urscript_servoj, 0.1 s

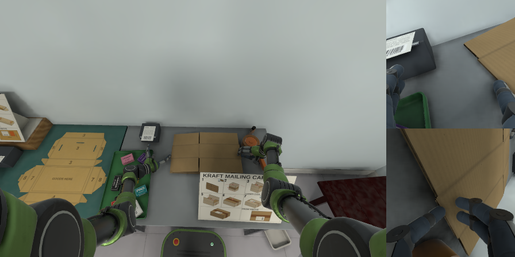R joints 16 25 48 4 -72 -90, 601 -266 50, 22 66 -72, 22 68 70, 14, tips 0 -16 145, 12 15 147, -12 15 147. L joints 21 9 46 75 -62 -29, 599 247 34, 93 -16 -34, -26 -92 -30, 126, tips 0 72 146, 12 -74 147, -12 -74 147. Torso joints 780. Base. Camera 106 3 977, 59 3 -81, 6 -100 0
servoj([0.2877, 0.4368, 0.8291, 0.0762, -1.2605, -1.5698]) # right
rq_move(226) # right
set_thumb([0.000, -0.016, 0.145]) # right
set_index([0.012, 0.015, 0.147]) # right
set_middle([-0.012, 0.015, 0.147]) # right
servoj([0.3677, 0.1547, 0.8015, 1.3171, -1.0882, -0.5018]) # left
rq_move(0) # left
set_thumb([0.000, 0.072, 0.146]) # left
set_index([0.012, -0.074, 0.147]) # left
set_middle([-0.012, -0.074, 0.147]) # left
set_torso([0.780])
set_base([0.000, 0.000, 0.0000])

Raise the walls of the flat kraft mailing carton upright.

servoj([0.2856, 0.4060, 0.9336, 0.1033, -1.3381, -1.5947]) # right
rq_move(255) # right
set_thumb([0.000, -0.008, 0.143]) # right
set_index([0.012, 0.015, 0.146]) # right
set_middle([-0.012, 0.015, 0.146]) # right
servoj([0.3515, 0.1490, 0.7979, 1.3207, -1.0685, -0.5064]) # left
set_thumb([0.000, 0.094, 0.135]) # left
set_base([0.000, 0.000, 0.0003])
